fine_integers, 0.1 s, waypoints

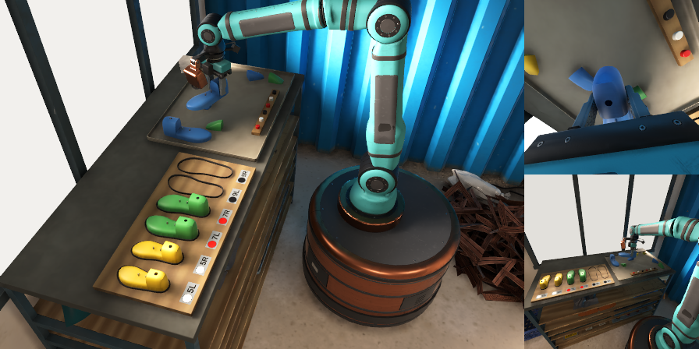R 676 53 112, 0 -1 -100, -93 38 0, 48. Camera 61 1299 1025, 24 -68 -70, -94 -34 1
67583,5339,11216,17501,-25999,51,4789

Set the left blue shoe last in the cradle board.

61170,24037,12089,9124,-30090,-63,3352
